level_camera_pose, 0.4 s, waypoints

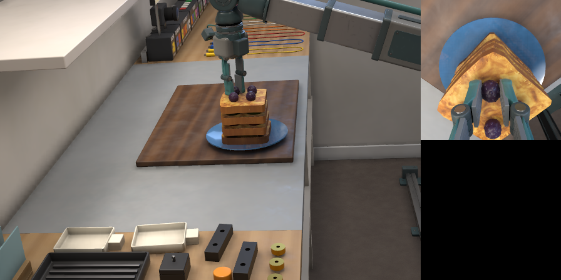R 6 547 1600, 0 100 0, 79 0 62, 20. Base. Camera 1538, -4 39 92, 100 10 0
R501637650500600500579500562020 B500500500

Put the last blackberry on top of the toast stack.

R501637650500600500579500562070
